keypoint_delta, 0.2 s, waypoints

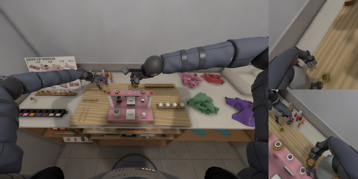R 1 373 378, -14 99 -1, -29 -3 96, 22, tips 15 28 124, 24 65 125, 6 64 125, -10 42 56, -22 42 51. L -268 550 538, 0 100 1, -51 1 -86, 44, tips 15 -17 125, 24 -76 126, 7 -76 125, -10 -40 66, -21 -40 59. Base. Head 0 48. Camera 1455, 0 74 67, 100 0 0

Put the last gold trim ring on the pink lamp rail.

R501516488496500510506502483t501512497i499494498m501495498r500500500l500500500 L496526506503501507497500500t500500500i500499500m500500500r500500500l500500500 B500500500
